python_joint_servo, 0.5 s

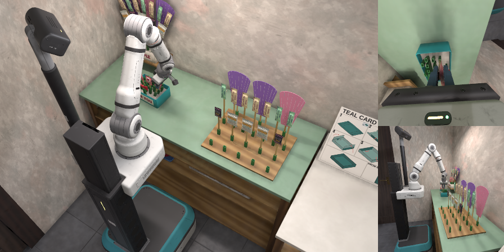R joints -9 29 128 52 27 56, 470 148 163, 3 37 -93, -100 8 0, 13. Torso joints 594. Base. Camera -595 -819 1566, 50 37 -78, 54 -84 -5
arm.servo_j([-0.162, 0.509, 2.229, 0.904, 0.471, 0.983])
arm.gripper.move(0.013)
torso.move(0.594)
base.move(0.000, 0.000, 0.000)

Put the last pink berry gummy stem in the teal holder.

arm.servo_j([-0.174, 0.540, 2.225, 0.958, 0.449, 0.935])
arm.gripper.move(0.009)
